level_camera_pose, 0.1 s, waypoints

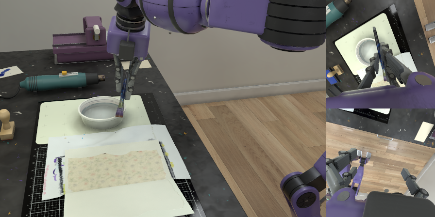R 112 245 981, 0 100 0, -25 0 97, 128. L -84 395 793, -12 98 19, 99 12 1, 10. Camera 507, 1 50 86, 100 -3 0
R528561495500600500475500597128 L479599448488598519599512501010

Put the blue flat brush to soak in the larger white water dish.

L468600460484596523599516503008
